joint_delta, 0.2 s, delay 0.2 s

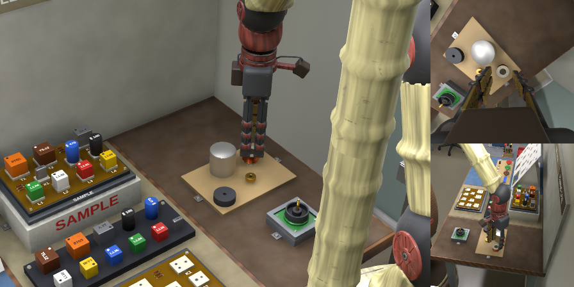R joints 1 26 27 89 0 38 -69, 620 -12 902, -1 0 -100, 92 -38 0, 51. Torso joints 251. Camera -397 452 1744, 74 -28 -61, -33 -94 3

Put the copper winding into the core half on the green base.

R499507503497497493502500
